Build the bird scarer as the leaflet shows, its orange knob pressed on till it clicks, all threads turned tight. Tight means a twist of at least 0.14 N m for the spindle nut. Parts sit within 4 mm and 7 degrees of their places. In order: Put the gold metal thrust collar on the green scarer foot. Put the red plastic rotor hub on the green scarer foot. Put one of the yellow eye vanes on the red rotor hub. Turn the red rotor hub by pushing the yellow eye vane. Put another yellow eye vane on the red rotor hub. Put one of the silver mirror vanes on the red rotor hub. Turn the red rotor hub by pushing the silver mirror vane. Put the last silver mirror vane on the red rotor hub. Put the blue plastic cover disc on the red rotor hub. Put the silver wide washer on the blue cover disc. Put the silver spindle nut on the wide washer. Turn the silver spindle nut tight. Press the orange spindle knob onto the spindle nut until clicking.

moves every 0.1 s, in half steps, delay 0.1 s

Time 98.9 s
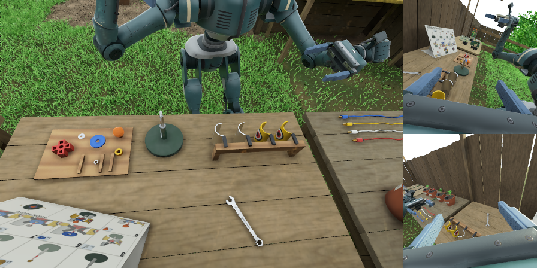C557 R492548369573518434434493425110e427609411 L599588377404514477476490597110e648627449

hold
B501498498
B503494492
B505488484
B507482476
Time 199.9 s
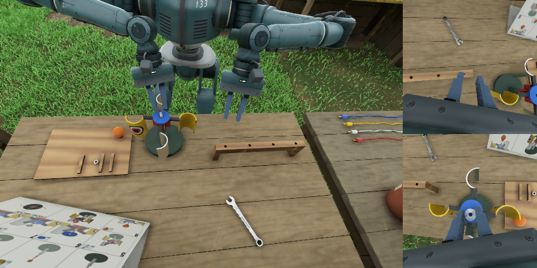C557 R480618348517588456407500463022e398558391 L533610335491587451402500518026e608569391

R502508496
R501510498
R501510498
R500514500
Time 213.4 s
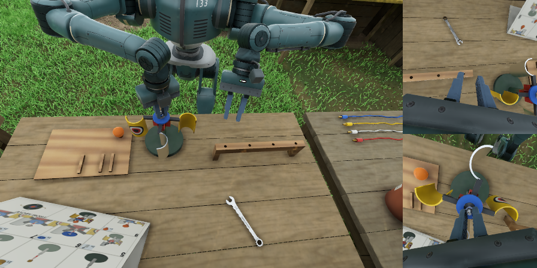C557 R481624347499600501584500555012e413570380 L533610335491587451402500518026e608568391

R498506499
R498500499
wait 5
R496500498500546500500
R495500497499592502500
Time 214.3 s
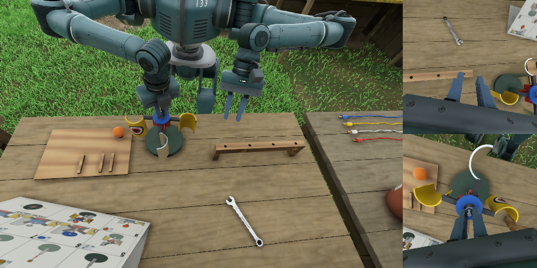C557 R481624347499600501584500555012e413571380 L533610335491587451402500518026e608568391

R494500499499612502500
R494500499499614502500
R494500499499614502500e497482505
R493500501499614502500
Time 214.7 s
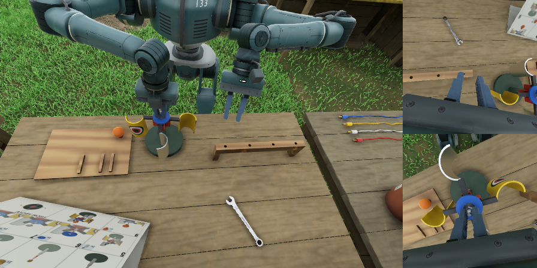C557 R480624347499600501599501485012e413569381 L533610335491587451402500518026e608568391

R495500502499614502500
R495500502499614502500
R496500503499614502500e499480506
R496500503499614502500
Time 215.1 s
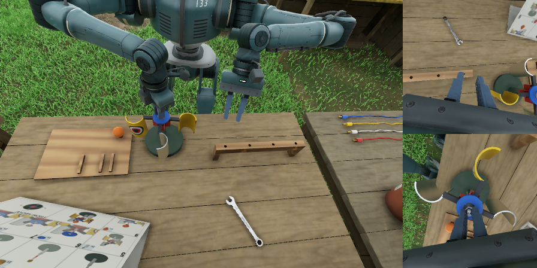C557 R479624348499600501556501417012e412566381 L533610335491587451402500518026e608568391

R498500504499614502500
R499498502500614500500
R499498502500614500500e503478506
R501498503499616502500
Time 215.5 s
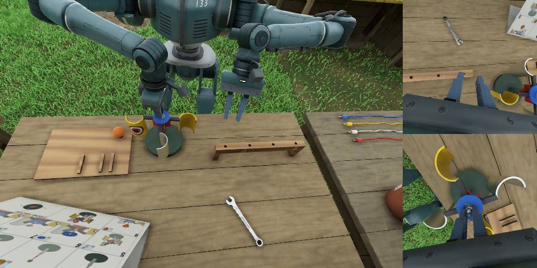C557 R479624349500600501477501403012e412563383 L533610335491587451402500518026e608568391

R502498501499616502500
R503498499499614502500
R503498499499614502500e512472506
R504498497499614502500
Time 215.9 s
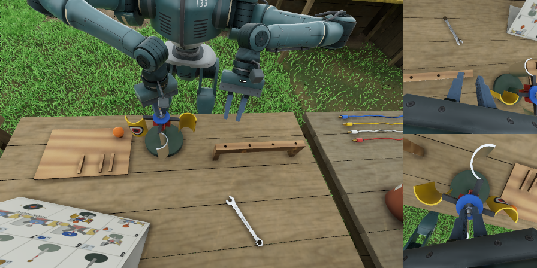C557 R480625350499600501412500452012e414559384 L533610335491587451402500518026e608568391

R502498496499614502500
R503498495499614502500
R503498495499614502500
R501498494497614501500e520468510
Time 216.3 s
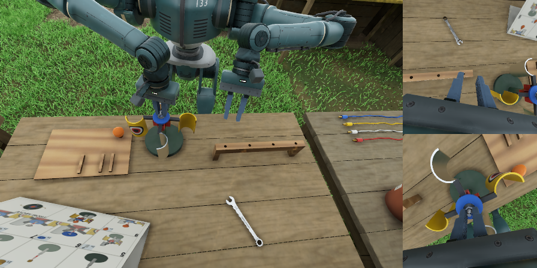C557 R481625350499600502405499532012e416554385 L533610335491587451402500518026e608568391

R502496492497614501500
R502496492499616502500
R500496491499614502500
R500496491499606502500
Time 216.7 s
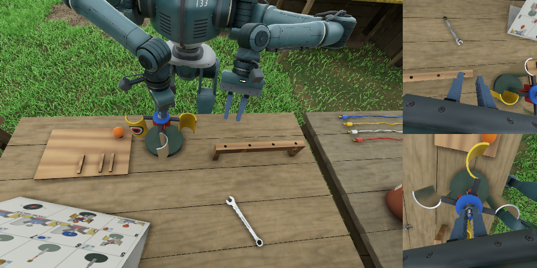C557 R481625349500600502460498592012e420548387 L533610335491587451402500518026e608568391

R499496493497568501500
R498496495497526501500
hold
hold
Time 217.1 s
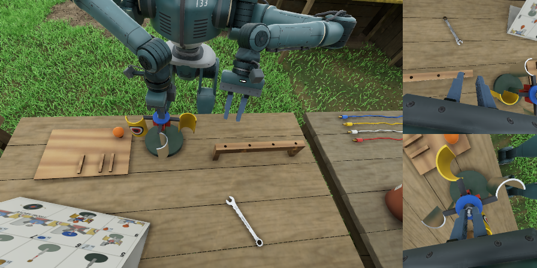C557 R481625349499600501510499600012e423545388 L533610335491587451402500518026e608568391

hold
R500500500500500500500
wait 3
R500500500500500500510
hold
hold
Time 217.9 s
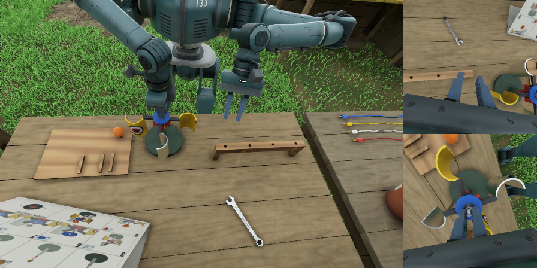C557 R481625349499600501510499599015e423545388 L533610335491587451402500518026e608568391

hold
R498500499500482500500
R496498498500440500500
R496496498500406500500
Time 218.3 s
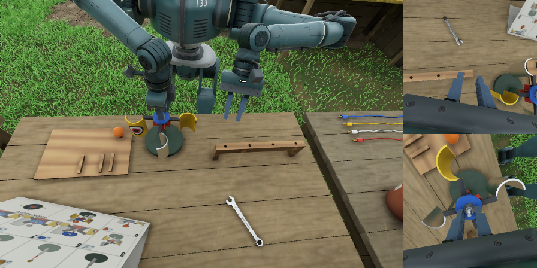C557 R481625349499600501506499600022e422545388 L533610335491587451402500518026e608568391

R496498498500392500500
R497500501500390500500
R497502501500390500500
R497500501500390500500
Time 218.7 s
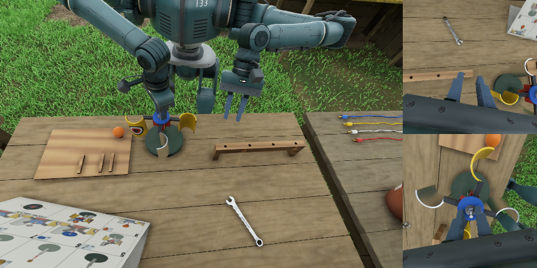C557 R480624348499600501438498578022e418551386 L533610335491587451402500518026e608568391

R497500501500390500500
R499500502500390500500
R500502500500388500500e493514496
R500502500500390500500
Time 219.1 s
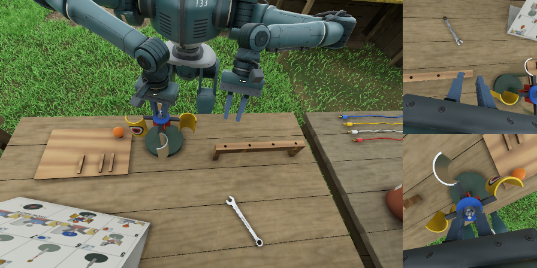C557 R480624348499600501400499509022e416556384 L533610335491587451402500518026e608568391

R500500500500390500500
R500500500500390500500
R500500500501390498500
R500502500500390500500
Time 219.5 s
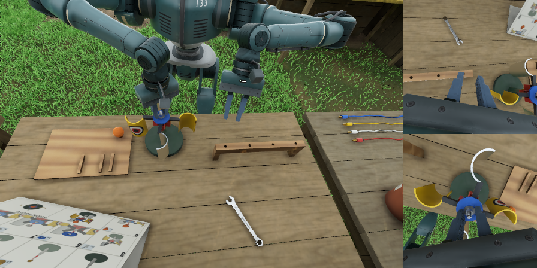C557 R480624348499600501424500435022e414559383 L533610335491587451402500518026e608568391

R500502500500388500500
R500500500500388500500
R500500500500390500500
R499500502500390500500e499510497
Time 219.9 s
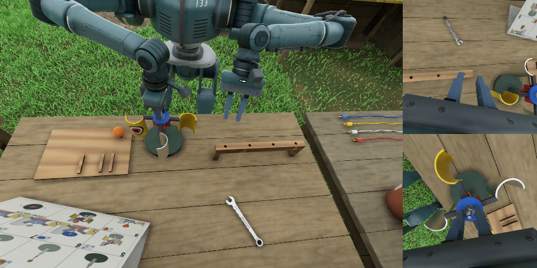C557 R480624348499600501495501400022e413564382 L533610335491587451402500518026e608568391

R501500503502390501500
R500500500502390501500
R500500500501390498500
R500500500501388498500
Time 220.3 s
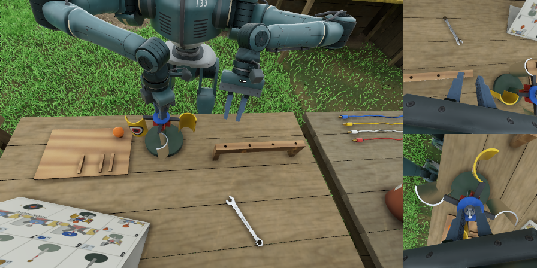C557 R480624348499600501568502427022e413567381 L533610335491587451402500518026e608568391

R500500500500388500500
R500502500500390500500e501506498
R500502500500390500500
R500500500500406500500
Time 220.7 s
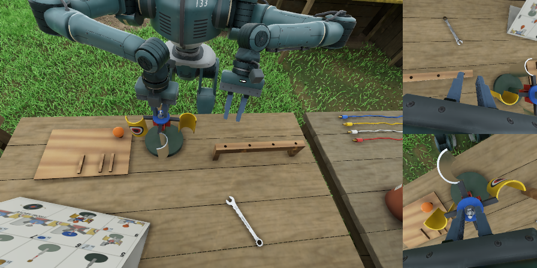C557 R480624348499600501600501499022e412570381 L533610335491587451402500518026e608568391

R500500500500448500500
R500500500500484500500
R500500500500498500500
R500500500500500500478
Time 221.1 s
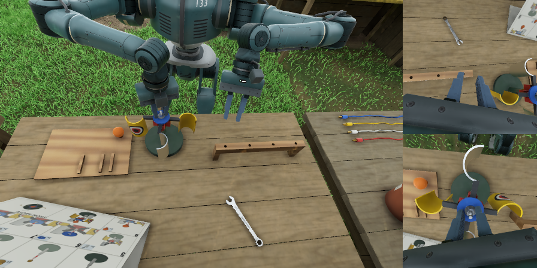C557 R480624348499600501591500541022e412571380 L533610335491587451402500518026e608568391

hold
hold
hold
hold
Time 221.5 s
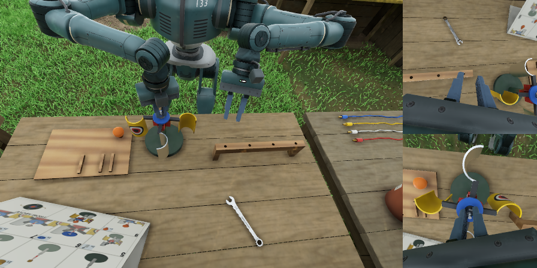C557 R480624348499600501591500541012e412571380 L533610335491587451402500518026e608568391

hold
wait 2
R498500499500544500500
R498500499500590500500
R498500499499610502500
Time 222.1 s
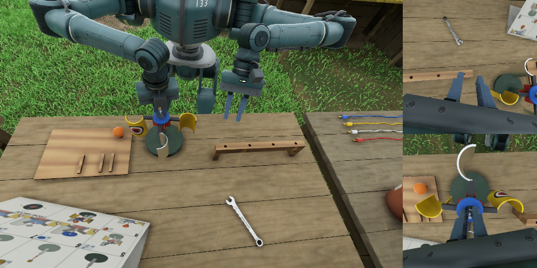C557 R480624348500600501598500522012e412571380 L533610335491587451402500518026e608568391

R498500499499612502500e503480504
R498500499500612500500
R498500499500610500500
R498500499499610502500
